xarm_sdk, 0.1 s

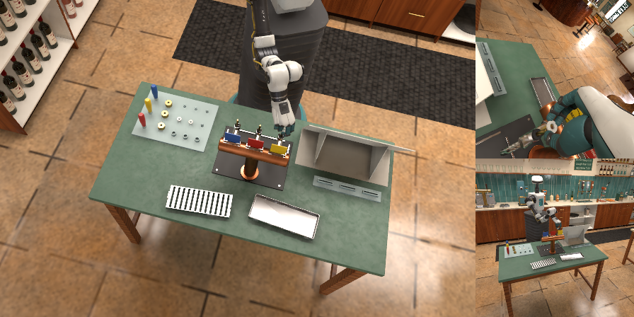R 591 -227 280, 3 0 -100, 100 9 3, 13, tips 15 34 124, 24 62 125, 6 62 125, -10 42 56, -22 42 51. Base. Camera 1274 -680 1552, -42 17 -89, 27 96 6
arm.set_servo_cartesian([591.3, -227.4, 279.6, 178.1, 0.2, 95.1])
arm.set_gripper_position(118)
arm.move_thumb(15.2, 33.6, 124.0)
arm.move_index(23.7, 61.8, 125.1)
arm.move_middle(6.3, 62.0, 125.2)
arm.move_ring(-10.0, 42.3, 56.2)
arm.move_little(-21.7, 41.7, 50.9)
base.move(0.0, 0.0, 0.0)

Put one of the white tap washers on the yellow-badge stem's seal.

arm.set_servo_cartesian([591.6, -227.6, 273.0, 178.0, 0.2, 95.0])
arm.set_gripper_position(3)
arm.move_thumb(15.3, 40.3, 122.2)
arm.move_index(23.5, 58.7, 124.3)
arm.move_middle(6.3, 58.7, 124.0)
arm.move_ring(-10.5, 41.8, 56.8)
arm.move_little(-21.2, 41.3, 51.1)
base.move(0.0, 0.1, 0.0)
